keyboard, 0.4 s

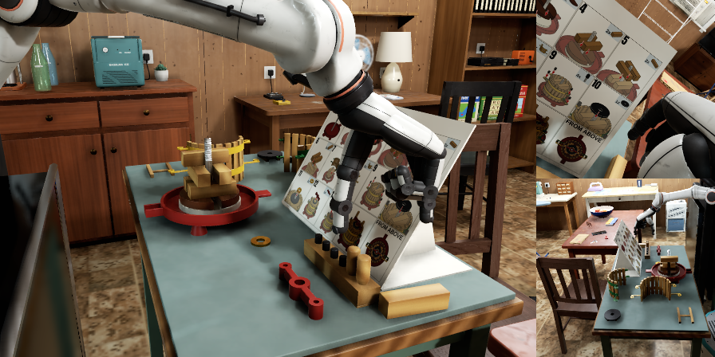R 175 260 613, 0 100 -2, 96 1 27, 83, tips 21 -5 176, 21 138 178, 9 62 105, -14 57 94, -30 56 85. Base. Camera 414, 0 31 95, 100 0 0

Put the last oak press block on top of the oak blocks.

> d39 f54 s27 i1 e1 j1
